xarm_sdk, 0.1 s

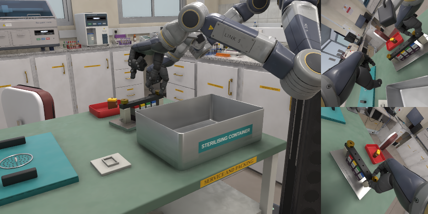R 506 73 96, 0 1 -100, 95 -30 0, 5, tips 19 32 123, 17 60 125, 7 45 63, -10 42 56, -22 41 51. L 545 275 186, 36 5 -93, -72 65 -25, 32, tips 15 -14 124, 15 -80 125, 6 -44 74, -10 -40 66, -21 -39 59. Base. Camera 464 1078 347, 3 -95 -30, -100 -2 -3
right.set_servo_cartesian([506.3, 72.9, 96.2, 179.9, -0.5, 72.4])
right.set_gripper_position(48)
right.move_thumb(19.0, 32.4, 123.0)
right.move_index(17.0, 60.4, 124.8)
right.move_middle(6.9, 45.0, 62.6)
right.move_ring(-10.0, 42.0, 56.3)
right.move_little(-21.8, 41.4, 51.2)
left.set_servo_cartesian([545.1, 275.3, 186.4, -165.0, 15.6, -128.0])
left.set_gripper_position(286)
left.move_thumb(15.1, -14.4, 124.1)
left.move_index(15.0, -79.5, 125.4)
left.move_middle(6.0, -43.8, 74.1)
left.move_ring(-9.6, -40.2, 65.7)
left.move_little(-21.3, -39.3, 59.3)
base.move(0.0, 0.0, 0.0)

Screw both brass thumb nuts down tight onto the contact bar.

right.set_servo_cartesian([503.7, 67.8, 96.4, 179.9, 0.0, 63.9])
right.set_gripper_position(0)
right.move_thumb(17.0, 37.4, 122.1)
right.move_index(17.7, 49.7, 121.6)
right.move_middle(6.9, 45.1, 62.6)
right.move_ring(-10.1, 42.7, 55.6)
right.move_little(-21.1, 40.6, 51.3)
left.set_servo_cartesian([543.9, 273.1, 187.6, -165.0, 15.7, -128.1])
left.move_thumb(15.3, -14.2, 124.1)
left.move_index(15.0, -79.5, 125.5)
left.move_middle(5.9, -43.8, 74.2)
left.move_ring(-9.7, -40.1, 65.5)
left.move_little(-21.0, -39.2, 59.4)
